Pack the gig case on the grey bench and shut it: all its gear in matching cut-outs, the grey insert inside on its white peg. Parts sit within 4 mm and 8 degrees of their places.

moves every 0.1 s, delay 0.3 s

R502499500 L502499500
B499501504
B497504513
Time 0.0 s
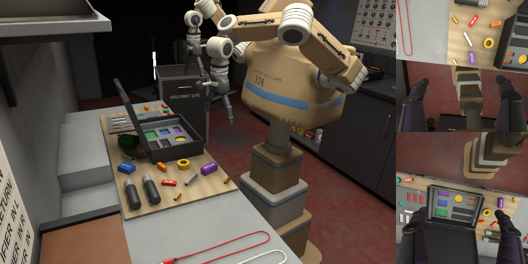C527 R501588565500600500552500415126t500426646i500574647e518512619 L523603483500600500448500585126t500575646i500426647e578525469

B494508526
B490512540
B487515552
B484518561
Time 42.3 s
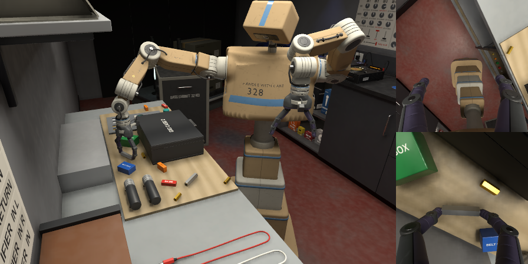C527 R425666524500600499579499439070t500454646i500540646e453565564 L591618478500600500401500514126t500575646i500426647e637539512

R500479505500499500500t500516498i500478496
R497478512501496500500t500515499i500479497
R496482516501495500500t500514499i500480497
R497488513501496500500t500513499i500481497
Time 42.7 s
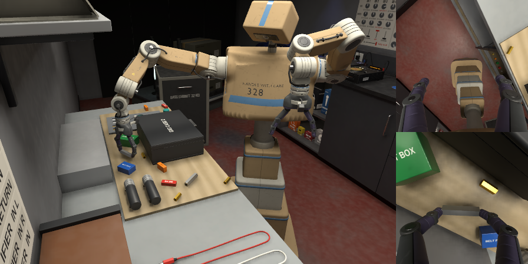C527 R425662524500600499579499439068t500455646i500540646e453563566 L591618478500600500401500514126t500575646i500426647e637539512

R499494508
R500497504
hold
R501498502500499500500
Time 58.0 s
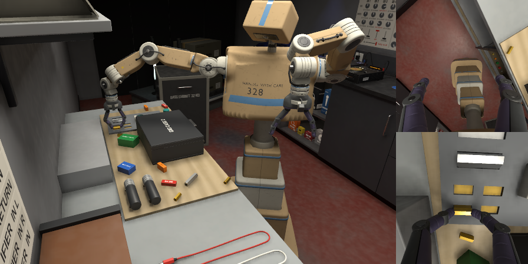C527 R395665594501600500594499534030t500478645i500525646e449569596 L591618479500600500401500514126t500575646i500426647e637539512

R502499501500501500500t500511497i500482494
Rt500504499i500494498
Rt500499500i500501500
R502497501t500497500i500503500
R502490501t500495500i500505500
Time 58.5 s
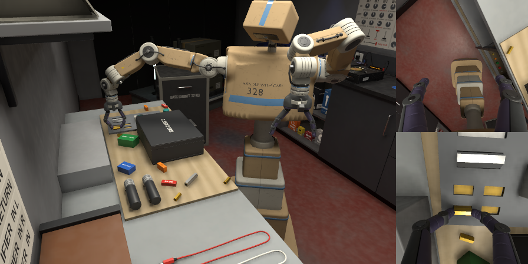C527 R395665594501600500594499533030t500478646i500525646e449570596 L591618479500600500401500514126t500575646i500426647e637539512

R503483499500501500500t500490500i500508500
R509481490500506501500i500506500
R516484479500513501500t500495500i500503500
R521485469500518500500
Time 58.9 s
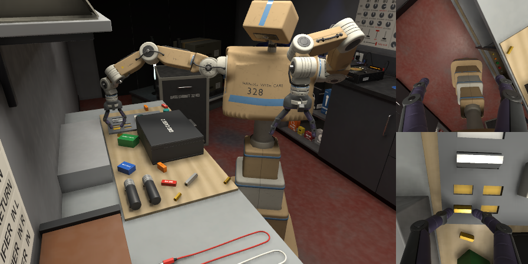C527 R395662594501600500595499533041t500472646i500530646e450568596 L591618479500600500401500514126t500575646i500426647e637539512

R523487466500520500500
R519491473500516500500
R513494483499511499500
R507496492499506499500
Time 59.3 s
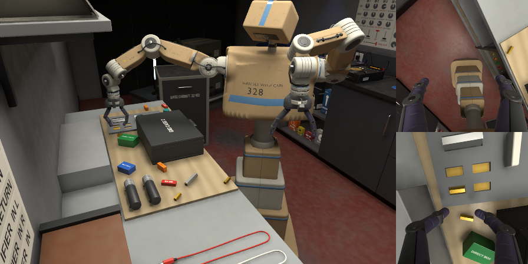C527 R401657584500600500599500514050t500467646i500533646e452562597 L591618479500600500401500514126t500575646i500426647e637539512

R504498497
hold
R502498500500500500500
hold
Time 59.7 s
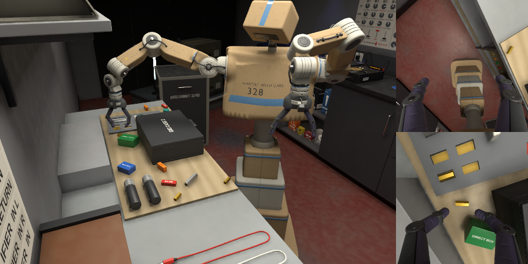C527 R405655577500600500600500499050t500467646i500533646e453560598 L591618479500600500401500514126t500575646i500426647e637539512

hold
R501507502500499500500
R501516502499498500500
R501523501
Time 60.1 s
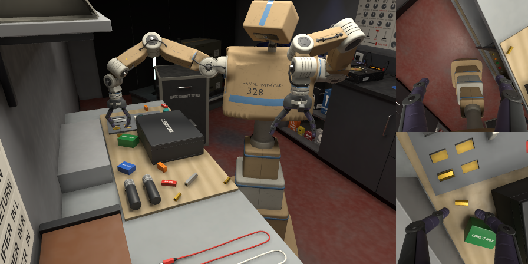C527 R405655577500600500600500499050t500467646i500533646e452560598 L591618478500600500401500514126t500575646i500426647e637539512

R502523501
R502517501
R501508501
hold
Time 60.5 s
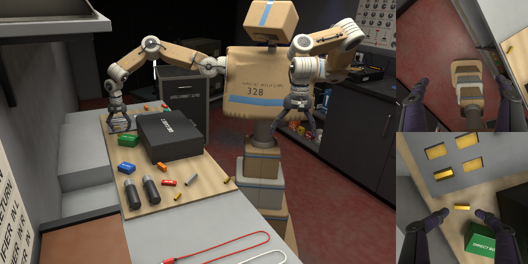C527 R405664577500600499600500501050t500467646i500533646e451565597 L591618479500600500401500514126t500575646i500426647e637539512

R502499502
hold
hold
Rt500506500i500495500
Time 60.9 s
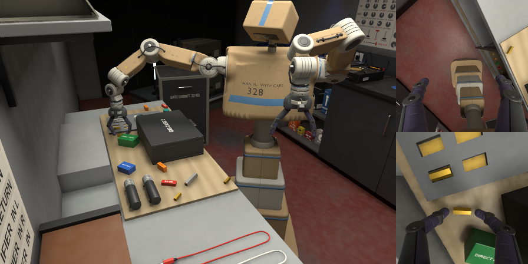C527 R405667577500600499600500501050t500467646i500533646e450567597 L591618479500600500401500514126t500575646i500426647e637539512

Rt500512500i500489500
Ri500489500
Rt500503499i500494499
Rt500507497i500487496
Rt500513495i500479493
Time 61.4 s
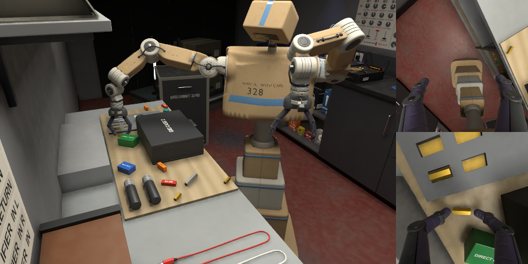C527 R405667577500600499600500501036t500474646i500527646e450566597 L591618479500600500401500514126t500575646i500426647e637539512

R501497501t500515495
R501491501t500515495i500480493
R500484504500499500500
R496481515500495500500i500480493
R489482528500490500500
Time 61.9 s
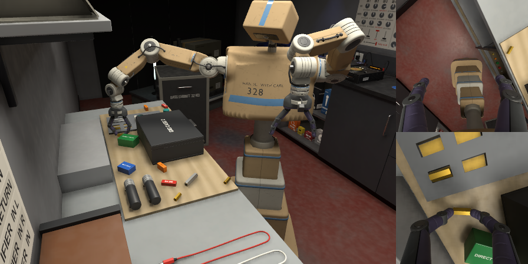C527 R405667577500600499600500501030t500476645i500523646e450566597 L591618479500600500401500514126t500575646i500426647e637539512

R481485542500486500500
R476489550500483501500
R477493549500483501500
R482498541501486500500
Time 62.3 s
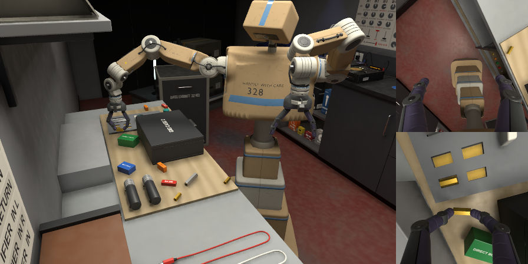C527 R401660585500600499599500511030t500476645i500523646e452563598 L591618479500600500401500514126t500575646i500426647e637539512

R490503525501491500500
R496506512
R500505504500499501500
R502502502
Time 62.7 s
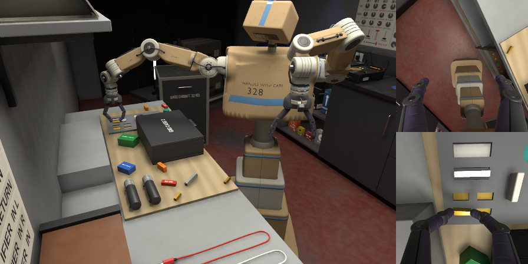C527 R392658603501600500595499532030t500476645i500523646e450569598 L591618479500600500401500514126t500575646i500426647e637539512

R502500501
hold
hold
hold
